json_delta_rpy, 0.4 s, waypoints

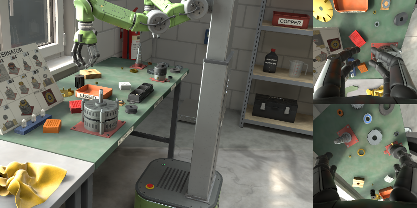R 398 -412 241, 0 0 -100, -87 49 0, 126, tips 19 -83 141, 18 82 142, -18 83 142, -18 -83 141. L 408 376 221, 0 0 -100, -100 5 0, 23, tips 19 20 146, 18 -19 145, -18 -19 145, -18 18 145. Base. Camera -297 1672 614, 26 -90 -36, -95 -30 8

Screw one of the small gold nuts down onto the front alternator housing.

{"right": {"position": {"x": -0.1, "y": -0.1, "z": 0.0}, "thumb": {"thumb_x": 0.0, "thumb_y": -0.7, "thumb_z": -0.4}, "index": {"index_x": 0.0, "index_y": 0.1, "index_z": -0.1}, "middle": {"middle_x": 0.0, "middle_y": 0.7, "middle_z": 0.2}, "ring": {"ring_x": 0.0, "ring_y": -0.9, "ring_z": 0.3}}, "left": {"position": {"x": 45.1, "y": -141.4, "z": -60.8}, "rotation": {"roll": -0.1, "pitch": -0.3, "yaw": 21.1}, "grip": 0.21, "thumb": {"thumb_x": 0.0, "thumb_y": 1.0, "thumb_z": 1.2}, "index": {"index_x": 0.0, "index_y": -2.5, "index_z": 1.9}, "middle": {"middle_x": 0.0, "middle_y": -2.5, "middle_z": 1.9}, "ring": {"ring_x": 0.0, "ring_y": 3.5, "ring_z": 1.5}}, "base": {"forward": -0.1, "left": 0.1, "turn_left": 0.0}}
